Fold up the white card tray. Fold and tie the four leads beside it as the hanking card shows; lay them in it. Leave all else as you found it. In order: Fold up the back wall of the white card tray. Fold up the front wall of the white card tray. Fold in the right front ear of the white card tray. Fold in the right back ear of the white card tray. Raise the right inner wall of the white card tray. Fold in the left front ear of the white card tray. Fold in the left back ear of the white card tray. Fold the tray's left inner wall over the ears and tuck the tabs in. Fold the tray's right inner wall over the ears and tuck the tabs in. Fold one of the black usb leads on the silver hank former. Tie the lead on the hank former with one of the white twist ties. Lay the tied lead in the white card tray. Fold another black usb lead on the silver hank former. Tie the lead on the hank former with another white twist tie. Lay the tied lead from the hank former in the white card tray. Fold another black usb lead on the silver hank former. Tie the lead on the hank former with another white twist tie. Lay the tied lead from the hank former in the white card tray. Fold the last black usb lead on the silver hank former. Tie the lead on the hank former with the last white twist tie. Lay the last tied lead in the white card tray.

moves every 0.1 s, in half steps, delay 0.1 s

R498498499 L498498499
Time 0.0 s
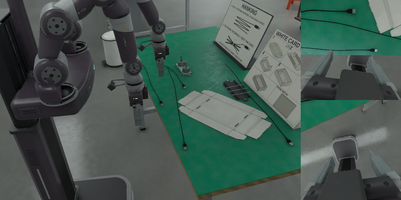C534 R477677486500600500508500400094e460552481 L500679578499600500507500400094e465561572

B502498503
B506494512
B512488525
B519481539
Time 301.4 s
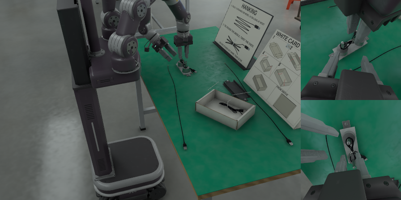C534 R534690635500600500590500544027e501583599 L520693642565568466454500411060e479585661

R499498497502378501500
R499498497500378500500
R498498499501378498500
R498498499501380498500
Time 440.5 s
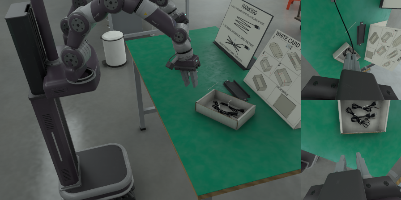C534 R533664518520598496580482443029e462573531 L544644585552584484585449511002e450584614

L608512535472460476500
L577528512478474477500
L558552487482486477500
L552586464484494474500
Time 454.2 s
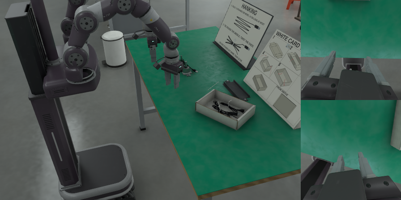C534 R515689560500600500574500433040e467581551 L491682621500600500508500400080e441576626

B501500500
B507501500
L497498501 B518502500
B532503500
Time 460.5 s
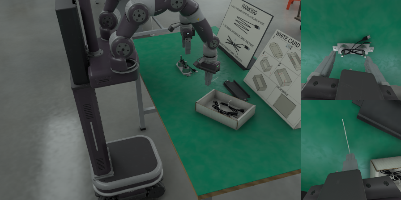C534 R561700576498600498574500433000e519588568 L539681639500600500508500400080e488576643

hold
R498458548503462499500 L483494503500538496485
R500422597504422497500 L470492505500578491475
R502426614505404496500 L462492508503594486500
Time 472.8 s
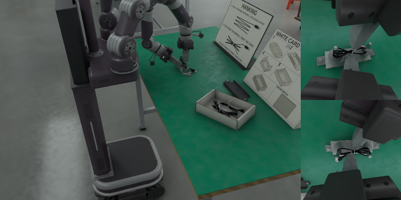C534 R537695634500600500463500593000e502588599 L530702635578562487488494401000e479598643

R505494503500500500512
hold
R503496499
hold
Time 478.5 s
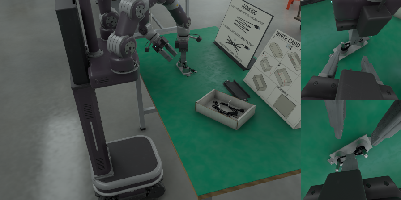C534 R534696635500600500530500596001e502588601 L520694642565568467454500411060e472585659

R500496500500616500500
R500498500500616500500
R499498497500614500500
R499498497500614500500
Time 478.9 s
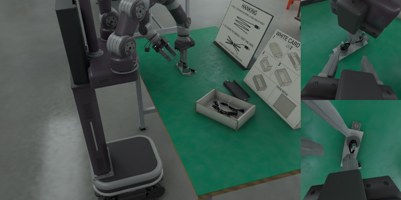C534 R535696636500600500591500542001e502588601 L520694642565568467454500411060e472585659

R499496497500616500500
R500498500500616500500
R498498499500616500500
R498498499499616502500
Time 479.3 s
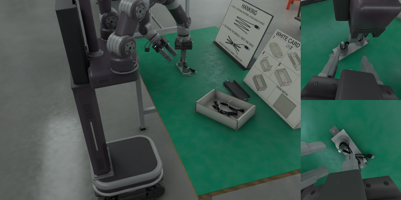C534 R535696636500600500588500452000e502588601 L520694642565568467454500411060e472585659

R499498497499616502500
R499498497500614500500
R499498497498614499500
R498498499498616499500
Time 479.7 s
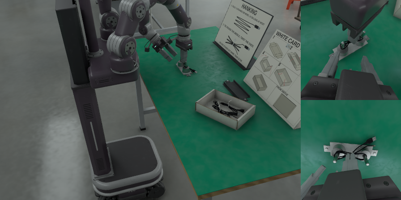C534 R535696635500600500533500406000e502588601 L520694642565568467454500411060e472585659

R498500499500616500500
R498498499500616500500
R499498497500616500500
R498498499500614500500
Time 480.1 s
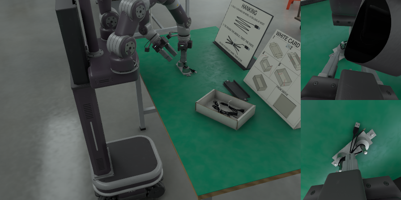C534 R535696636500600500452500412000e502588601 L520694642565568467454500411060e472585659

R498498499500614500500
R498498499498616499500
R499498497498616499500
R499498497501614498500
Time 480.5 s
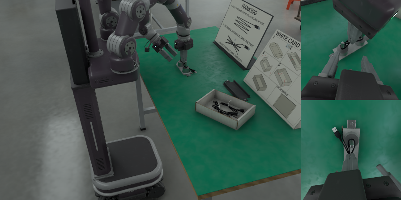C534 R535696636500600500403499476000e502588601 L520694642565568467454500411060e472585659

R499498497501616498500
R499498497500590500520
R502500496498546499500
R501498498
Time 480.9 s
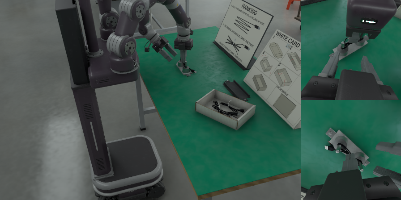C534 R535696635500600500411500545020e502588601 L520694642565568467454500411060e472585659

R498498499500502500500
R497486501500500500510
R498464499
R498458499
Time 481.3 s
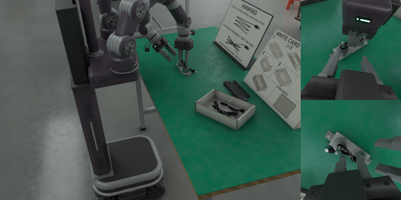C534 R535694636500600500412500547030e501586600 L520694642565568467454500411060e472585659

hold
hold
R499500497
hold
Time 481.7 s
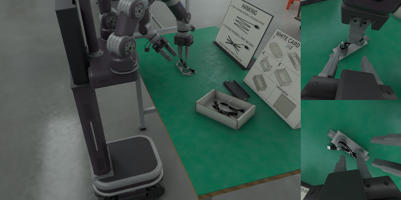C534 R535690636500600500412500547030e500585599 L520694642565568467454500411060e472585659

R498498499502474501488
R498498499502430501500
R498498499500398500500
R499498497500388500500
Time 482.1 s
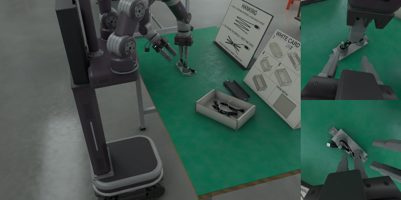C534 R535690636500600500401500516018e500585599 L520694642565568467454500411060e472585659

R498498499500386500500
R498498499502384501500
R499500497502384501500
R500500496502386501500
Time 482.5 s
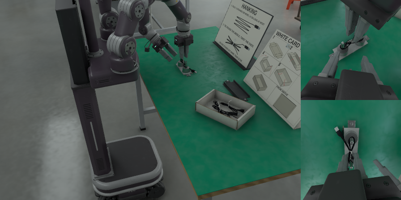C534 R535690636500600500428500430018e500585599 L520694642565568467454500411060e472585659

R500498496501386498500
R500498496501384498500
R497498496500384500500
R497498496500384500500
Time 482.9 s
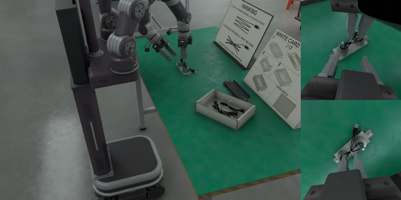C534 R535690635500600500493500400018e500584599 L520694642565568467454500411060e472585659

R499498497500384500500
R499498497500386500500
R499498497500386500500
R499498497502384501500
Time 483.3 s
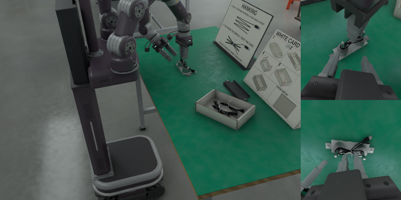C534 R535690635500600500569500427018e500584599 L520694642565568467454500411060e472585659

R498498499502384501500
R498498499500386500500
R498506499500410500500
R498518499500454500500
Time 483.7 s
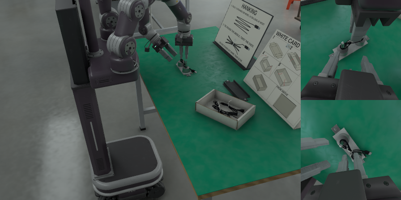C534 R535690635500600500600500506018e501585599 L520694642565568467454500411060e472585659

R499528497
R499530497
R499522497501500498482
R498510499
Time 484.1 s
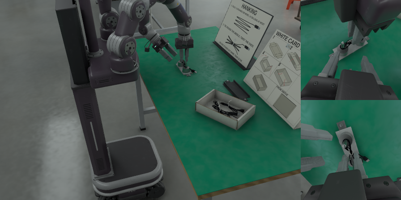C534 R535696635499600500599501512013e502588600 L520694642565568467454500411060e472585659

hold
hold
hold
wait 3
R498496499500546500500
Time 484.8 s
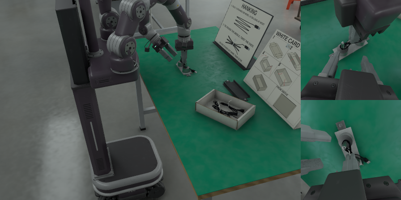C534 R535696635500600500599500512000e502588601 L520694642565568467454500411060e472585659

R498496499500592500500
R498496499500614500500
R498496499500616500500
R498494499500616500500
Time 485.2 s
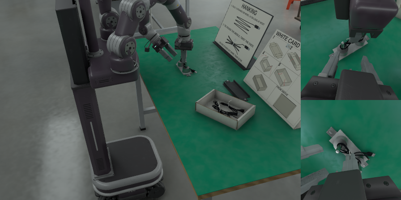C534 R535696635500600500587500451000e502588600 L520694642565568467454500411060e472585659

R497494501500614500500
R497496501500614500500
R498498499500616500500
R498498499500616500500
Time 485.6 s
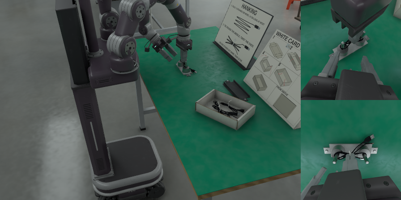C534 R535695635500600500513500401000e502587600 L520694642565568467454500411060e472585659

R498498499500616500500
R498498499500614500500
R500500500500614500500
R500500500500616500500
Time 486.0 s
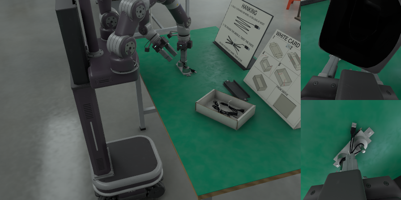C534 R535695635500600500444500417000e502588601 L520694642565568467454500411060e472585659

R500498500500616500500
R500498500500616500500
R501498498500614500500
R501498498500614500500
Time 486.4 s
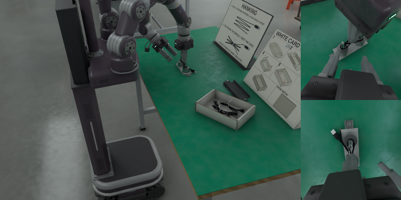C534 R535695636500600500401500487000e502588601 L520694642565568467454500411060e472585659

R499498497500608500520
R499498497500570500500
hold
hold
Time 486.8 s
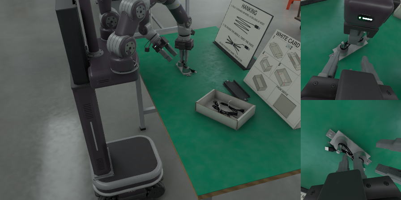C534 R535695635500600500412500547020e502588600 L520694642565568467454500411060e472585659

R498496499498500499510
R498478499
R498462499500500500500
R498468499
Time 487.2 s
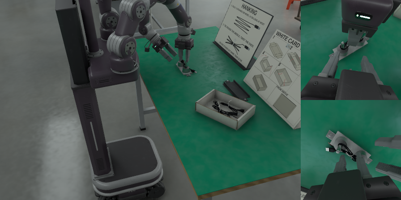C534 R535693636500600500412500547030e501585600 L520694642565568467454500411060e472585659

hold
hold
hold
R498498499500454500488
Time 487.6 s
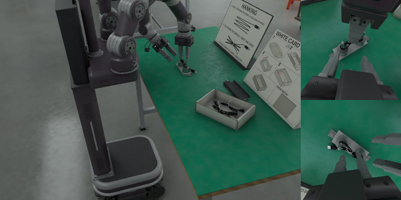C534 R535690636500600500412500547030e501585599 L520694642565568467454500411060e472585659

R496498498500406500500
R499498497502386501500
R499498497502386501500
R498498499503386499500
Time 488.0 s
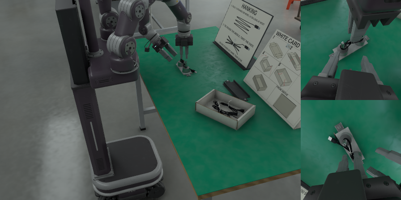C534 R535690635500600500401500486018e501585599 L520694642565568467454500411060e472585659

R498498499501384498500
R499498497500384500500
R499500497500384500500
R499500497500384500500
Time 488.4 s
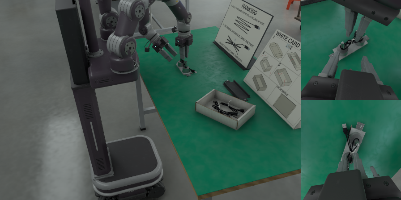C534 R535690635500600500444500417018e501585599 L520694642565568467454500411060e472585659

R497498496500386500500
R497498496502386501500
R497500496502384501500
R499500497500384500500
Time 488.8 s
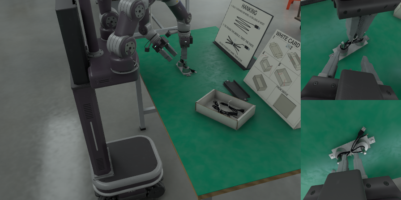C534 R535690635500600500523500403018e501584599 L520694642565568467454500411060e472585659

R498498499500384500500
R498498499500386500500
R498498499501386498500
R498498499501384498500
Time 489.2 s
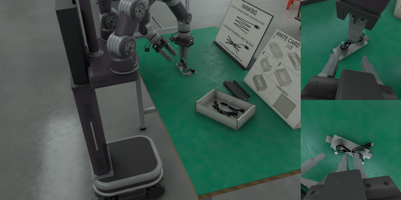C534 R535690635500600500592500461018e501584599 L520694642565568467454500411060e472585659

R498500499500392500500
R499510497500432500500
R499522497500474500500
R499528497
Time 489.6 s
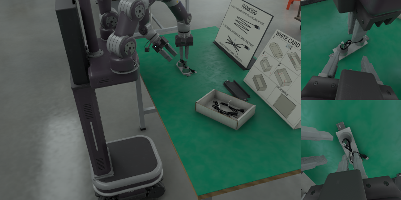C534 R535693635500600500599500512018e501586600 L520694642565568467454500411060e472585659

R498526499500500500482
R496516498
hold
hold
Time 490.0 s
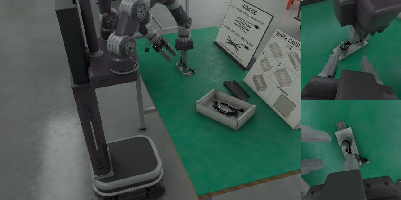C534 R535696635500600500599500512000e502588601 L520694642565568467454500411060e472585659

hold
hold
hold
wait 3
R500498500500546500500
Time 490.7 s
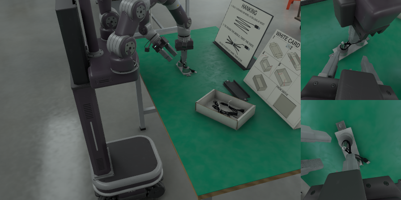C534 R535696635500600500599500512000e502588601 L520694642565568467454500411060e472585659

R500496500500592500500
R498496499500614500500
R497496496500616500500
R498496499500616500500
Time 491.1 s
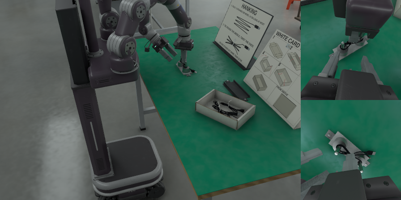C534 R535696635500600500582500442000e502588601 L520694642565568467454500411060e472585659

R498494499500614500500
R498496499500614500500
R498498499498616499500
R498498499498616499500
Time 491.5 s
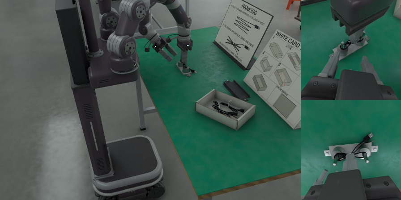C534 R535696635500600500512500401000e502588601 L520694642565568467454500411060e472585659

R500498500500616500500
R498498499500616500500
R499498497500614500500
R498498499500614500500
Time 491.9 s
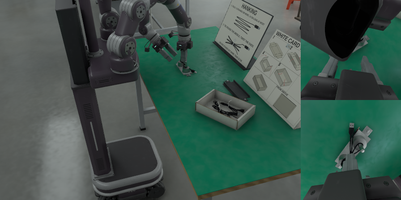C534 R535695635500600500435500424000e502588601 L520694642565568467454500411060e472585659

R500498500500616500500
R500498500500616500500
R499498497500614500500
R499498497498614499500
